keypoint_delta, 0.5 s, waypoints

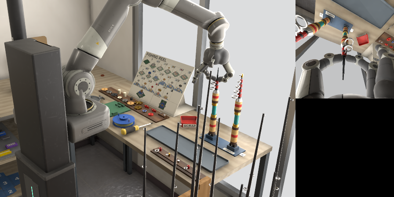R 327 544 1494, 14 97 22, -88 2 47, 7, tips 0 -18 158, 30 98 175, 0 13 160, -30 98 175. Base. Camera 856, 1 39 92, 100 -1 0

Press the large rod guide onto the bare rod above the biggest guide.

R501520501492501504503500497t500518489i500497501m500473481r500497501 B500500500
